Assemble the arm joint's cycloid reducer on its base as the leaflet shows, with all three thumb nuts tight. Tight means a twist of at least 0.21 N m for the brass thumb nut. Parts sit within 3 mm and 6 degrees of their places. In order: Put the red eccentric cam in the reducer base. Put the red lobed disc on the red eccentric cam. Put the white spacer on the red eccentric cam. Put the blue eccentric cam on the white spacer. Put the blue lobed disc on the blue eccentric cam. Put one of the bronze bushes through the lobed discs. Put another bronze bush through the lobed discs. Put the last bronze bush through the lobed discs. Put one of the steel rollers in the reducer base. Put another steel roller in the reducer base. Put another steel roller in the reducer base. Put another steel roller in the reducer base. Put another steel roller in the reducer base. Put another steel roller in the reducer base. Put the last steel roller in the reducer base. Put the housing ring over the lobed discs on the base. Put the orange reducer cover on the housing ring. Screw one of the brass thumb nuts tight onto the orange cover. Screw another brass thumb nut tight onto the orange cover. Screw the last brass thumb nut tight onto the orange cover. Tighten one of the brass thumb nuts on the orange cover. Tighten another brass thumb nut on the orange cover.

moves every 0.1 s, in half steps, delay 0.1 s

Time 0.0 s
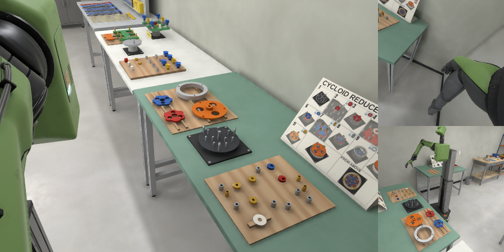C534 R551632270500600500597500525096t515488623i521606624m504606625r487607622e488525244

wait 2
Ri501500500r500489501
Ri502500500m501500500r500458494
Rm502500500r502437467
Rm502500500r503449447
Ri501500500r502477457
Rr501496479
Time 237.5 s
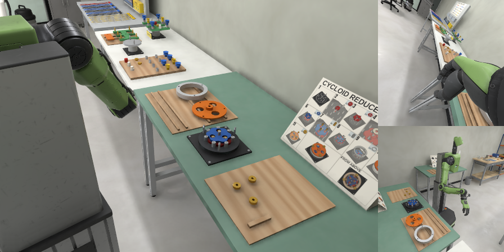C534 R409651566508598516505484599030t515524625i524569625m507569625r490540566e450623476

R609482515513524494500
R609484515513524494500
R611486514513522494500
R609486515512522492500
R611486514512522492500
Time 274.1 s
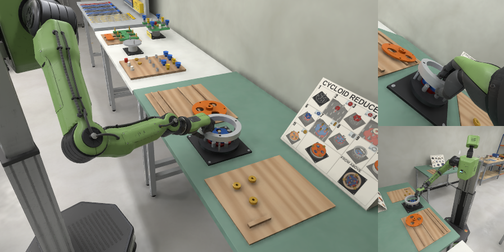C534 R521657475538587531570451551017t515530624i524562625m506563625r490543555e438607395

R503508503
R504508505503500495500
R504506505
hold
hold
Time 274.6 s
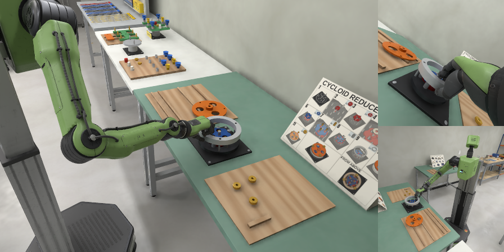C534 R521659475539587531570450551017t515530624i524562625m506563625r490543555e437609396

R504498505
hold
R504496505503502497500
hold
hold
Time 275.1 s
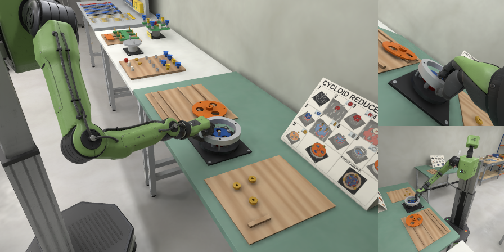C534 R521659475538587531570450551017t515530624i524562625m506563625r490543555e437609396

R503498503
Re502508506
Re506512498
R501498504
hold
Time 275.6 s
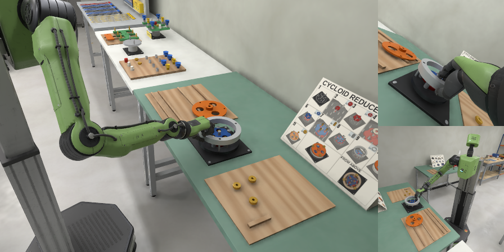C534 R521660475539587532570450551017t515530624i524562625m506563625r490543555e436608398

R503498503
R503504503
R503512503503502495500
R503518503e491520519
R503520503e498526513
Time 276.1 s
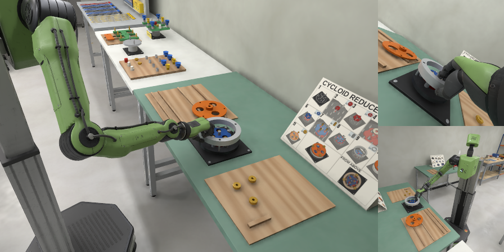C534 R521661475540586532570449550017t515530624i524562625m506563625r490543555e434609400

R503520503501500496500
R503516503499500496500t503520494i498488496m500488494
R503510503t501507499i499496499m500496499
Rt500499500i500501500m500501500
Rt500498500i500502500m499502500
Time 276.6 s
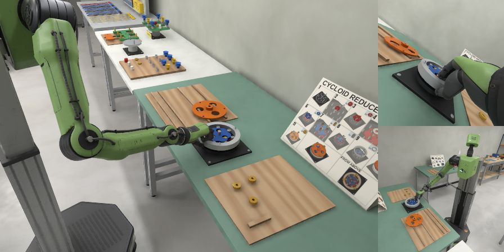C534 R521666475540586531570449551019t515529625i523563626m507564626r490543555e433613402

R503498503502500499500t500498499i500503499m499503499
R502500501t500498499i500504500m500504500
hold
Rt500499500m500501500
R500498500i500501500
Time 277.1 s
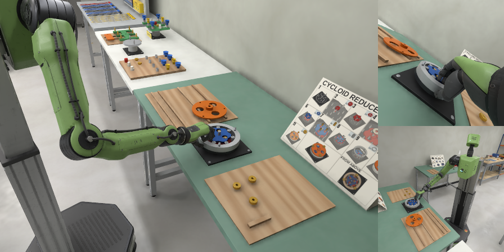C534 R522666475541586531569448550028t515525624i523567625m506568625r490543555e433613403

R500482500
R501466498500498500500
R499460498500496500500
R500464500
R499478502r500498504
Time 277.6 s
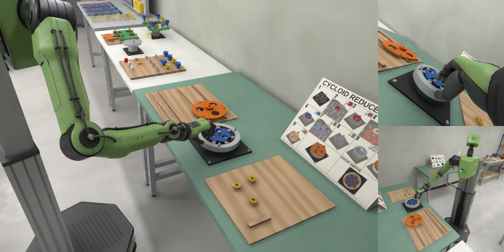C534 R522659475540586532568449552028t514524624i523568625m506568625r490543555e437608398

R498494501m500501500r500497506
R500500500500500500500r500498508
R500500500
Ri500501500r500500504
Rr500500503
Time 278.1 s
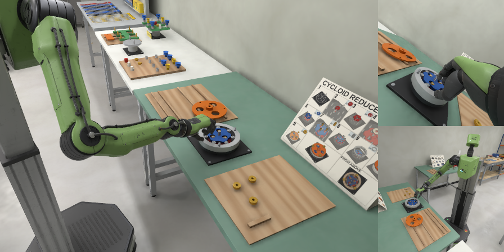C534 R522657475540586532569449552029t514524624i523568625m506569625r490541564e437607397

hold
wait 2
R498500499
hold
hold
R500500500
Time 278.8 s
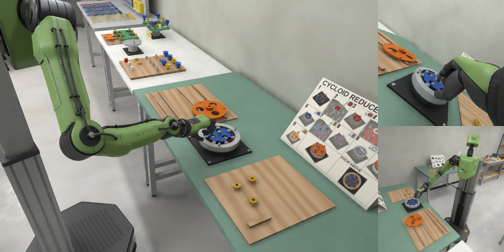C534 R521657475539586532569449552029t514524624i523569625m506569625r490540566e437607397

hold
R500492500500498500500t501491500i500509500m500509500
R502476499499496498500
R501466498499494498500
R498466499499492498500t500497500
R498476501500494500500
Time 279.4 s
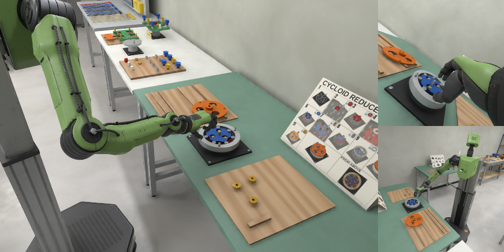C534 R522651475539586533566449555047t515516624i523578625m506578625r490540566e440601393

hold
hold
hold
B500500503
B500500511
B500500524
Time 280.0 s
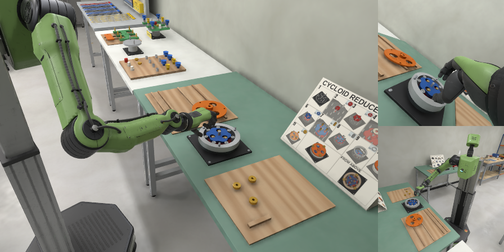C534 R521650476538586534565448556047t515515624i523578625m506578625r490540566e442600393

R499500502 B500500537
R499500504 B500500548
B500500558
R499498502 B500500565
B500500570
